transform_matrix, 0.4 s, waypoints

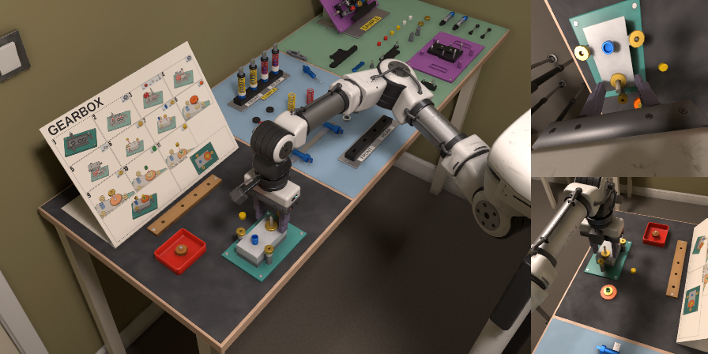R 577 316 62, 0 0 -100, 98 22 0, 52. Camera -7 815 952, 55 -45 -70, -64 -77 0
matrix: -0.215 0.977 0.000 0.577 0.977 0.215 -0.002 0.316 -0.002 0.000 -1.000 0.062; gripper: 0.052

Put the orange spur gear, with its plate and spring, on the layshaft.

matrix: -0.215 0.977 0.001 0.619 0.977 0.215 -0.001 0.253 -0.001 0.001 -1.000 0.074; gripper: 0.057
